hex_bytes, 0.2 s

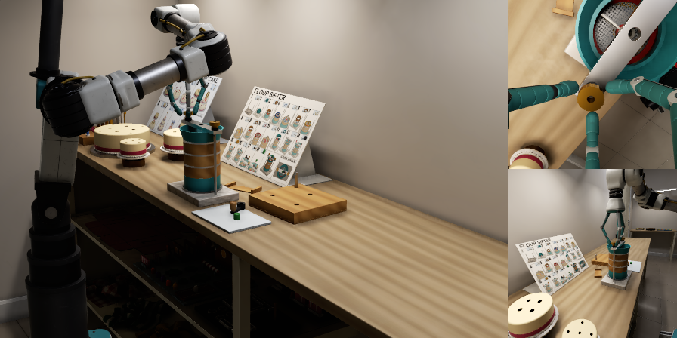R -205 425 2214, 0 100 0, -78 0 -62, 36, tips 0 -24 199, 21 12 199, -21 12 200. Base. Camera 674, 0 26 96, 100 0 0

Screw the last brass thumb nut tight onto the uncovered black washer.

7FC7FE7FE7F77F22F3CF98008008007E67F280182A7EF801800800800
